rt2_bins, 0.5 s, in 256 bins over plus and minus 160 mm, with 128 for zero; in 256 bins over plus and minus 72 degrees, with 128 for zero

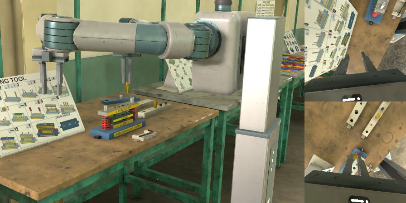R 541 -124 206, 0 -1 -100, -96 -28 1, 17. L 614 323 229, 0 0 -100, -96 -28 0, 49. Base. Camera -403 1490 579, 43 -87 -24, -89 -45 3

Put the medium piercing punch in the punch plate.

0 106 204 125 128 128 128 255 128 129 128 128 128 128 157 128 128 128
